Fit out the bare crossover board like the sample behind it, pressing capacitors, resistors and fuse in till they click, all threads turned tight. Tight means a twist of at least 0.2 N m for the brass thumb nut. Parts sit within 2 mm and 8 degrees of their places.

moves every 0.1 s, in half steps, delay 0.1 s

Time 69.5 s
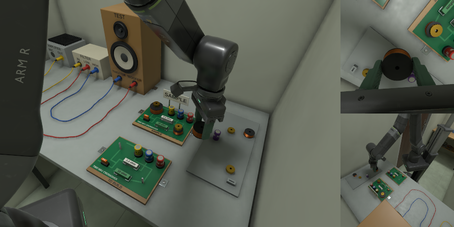C542 R522603346501600500469500595052e473472309

R375498492502472500500
R375498492502472500500
R374498494500472502500
R376502495500472502500
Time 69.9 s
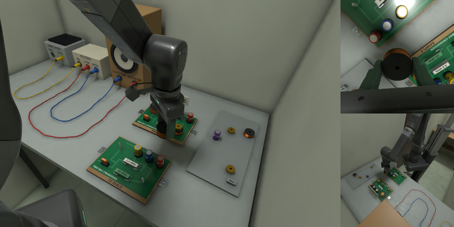C542 R499603344501600500452500588052e462468307

R389506493500476500500
R405512495500480500500
R423524497500482502500
R441536497502486502500
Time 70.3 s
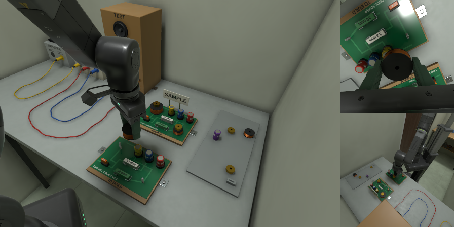C542 R475605343501600500437501577052e449465306

R467538499
R490532500500498500500
R500518500
hold
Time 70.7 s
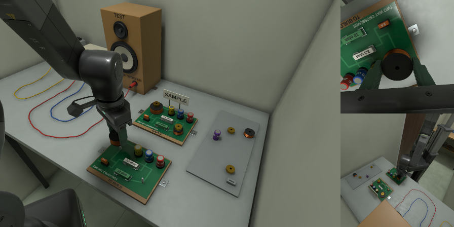C542 R467612343500600500432500573052e446468313

hold
hold
R500502498
R500508498
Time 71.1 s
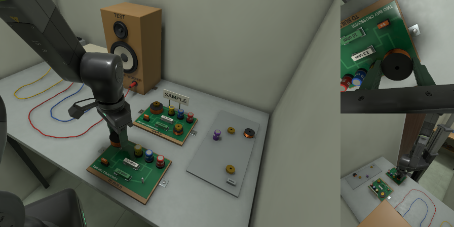C542 R467613343501600500432500573052e446469314

R500514498
R500516498
R500520498
R500522498
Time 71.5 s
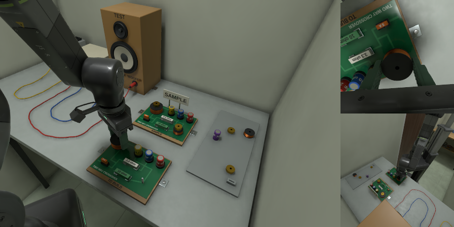C542 R467617343501600500432500573052e447471318

R500524498
R500524498
R500518498
R500510498
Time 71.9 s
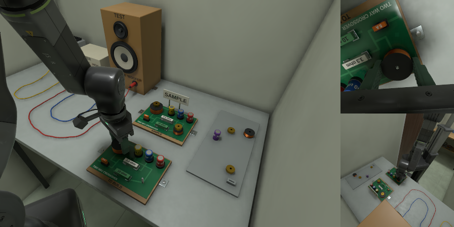C542 R467622343501600500432500573052e448475324

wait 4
R500500498500500500510
R500500498500500500508
hold
hold
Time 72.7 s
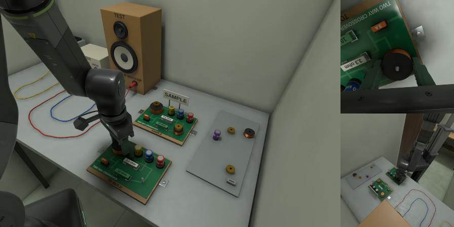C542 R467623343500600500432500573052e448476325

hold
hold
R500492498
R500478498
